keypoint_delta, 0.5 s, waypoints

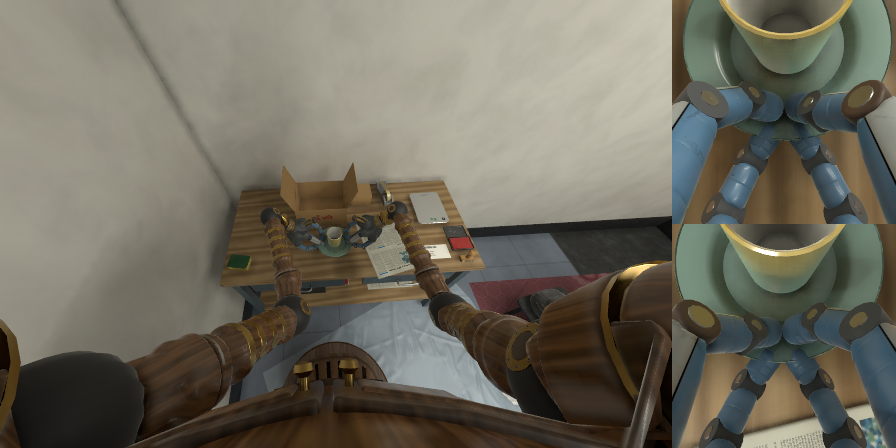R 66 931 557, -65 76 -2, 49 44 75, 13, tips 0 -16 174, 15 -3 175, -2 17 176, -18 1 175. L -79 930 547, 64 77 6, 59 -44 -68, 12, tips 0 15 176, 15 1 175, -1 -17 176, -17 0 176. Camera 995, 0 82 57, 100 0 0

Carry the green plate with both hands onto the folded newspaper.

R694499516507507508494496488t500501499i495504497m502493495r507499496 L694500515494506509508495492t500496498i494495496m502509494r508502496
